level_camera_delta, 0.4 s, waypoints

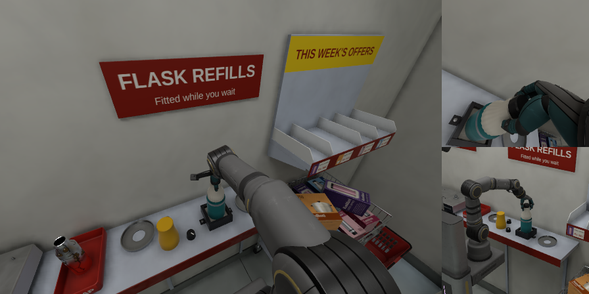R -20 459 459, -1 100 -1, -8 1 100, 35, tips 11 17 104, 18 64 105, 3 63 105. Base. Camera 653, 0 54 84, 100 0 0

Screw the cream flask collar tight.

R501503501501566499485t506523494i500483497m501491498 B500500500
